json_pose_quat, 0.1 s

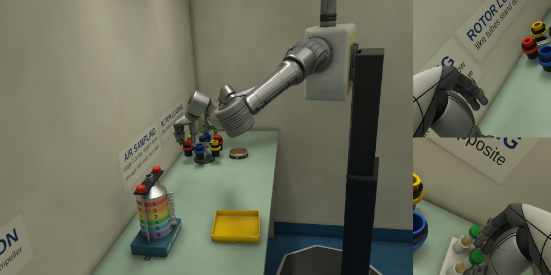R 730 -248 949, 0 0 -100, 100 -1 0, 25, tips 15 30 134, 26 72 135, 7 71 135, -11 43 71. L 600 277 1052, 0 0 -100, -96 28 0, 49, tips 13 -18 134, 25 -83 135, 7 -84 136, -11 -43 71. Base. Camera -153 1537 1589, 43 -84 -33, -90 -44 -8
{"right": {"position": [0.730, -0.248, 0.949], "rotation": [0.001, 0.710, 0.705, -0.001], "gripper": 0.025, "thumb": [0.015, 0.030, 0.134], "index": [0.026, 0.072, 0.135], "middle": [0.007, 0.071, 0.135], "ring": [-0.011, 0.043, 0.071]}, "left": {"position": [0.600, 0.277, 1.052], "rotation": [0.001, 0.601, -0.799, 0.002], "gripper": 0.049, "thumb": [0.013, -0.018, 0.134], "index": [0.025, -0.083, 0.135], "middle": [0.007, -0.084, 0.136], "ring": [-0.011, -0.043, 0.071]}, "base": [0.000, 0.000, 0.000]}

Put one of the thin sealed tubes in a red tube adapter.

{"right": {"position": [0.730, -0.248, 0.945], "rotation": [0.001, 0.710, 0.704, -0.001], "gripper": 0.012, "thumb": [0.016, 0.038, 0.134], "index": [0.026, 0.066, 0.135], "middle": [0.007, 0.066, 0.135]}, "left": {"index": [0.025, -0.084, 0.136]}}
